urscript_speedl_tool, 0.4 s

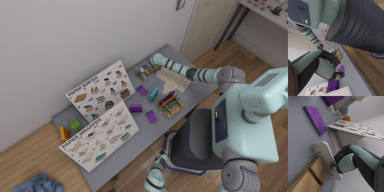R -25 1057 756, -34 90 29, -78 -10 -62, 1, tips 13 32 104, 19 45 105, 5 45 105. L 89 915 90, -21 91 36, -71 11 -69, 26, tips 13 -20 104, 20 -58 106, 6 -59 105. Base. Camera 1107, 1 89 45, 100 -1 0

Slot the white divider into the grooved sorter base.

speedl(in_tool([-0.068, 0.015, -0.152, -0.01, 0.00, -0.02]), a=5) # right
rq_move(255) # right
set_thumb([0.000, 0.000, 0.000]) # right
set_index([0.000, 0.000, 0.000]) # right
set_middle([0.000, 0.000, 0.000]) # right
speedl(in_tool([0.000, 0.000, 0.000, 0.00, 0.00, 0.00]), a=5) # left
rq_move(172) # left
set_thumb([0.000, 0.000, 0.000]) # left
set_index([0.000, 0.000, 0.000]) # left
set_middle([0.000, 0.000, 0.000]) # left
set_base([0.000, 0.000, 0.000])
